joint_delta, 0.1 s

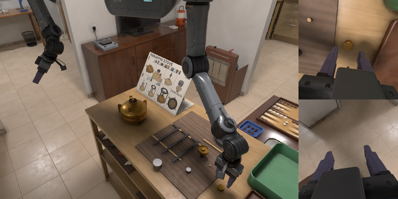R joints -2 95 -77 124 23 -61 128, 208 -550 313, 35 -54 -76, -84 -54 0, 70. L joints 4 1 41 62 5 -66 104, 328 479 69, 0 0 -100, 51 86 0, 45. Torso joints 787. Base. Camera 895 373 854, -75 -30 -59, -35 94 -2

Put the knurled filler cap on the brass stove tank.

L506504500481500512500500 B500500500
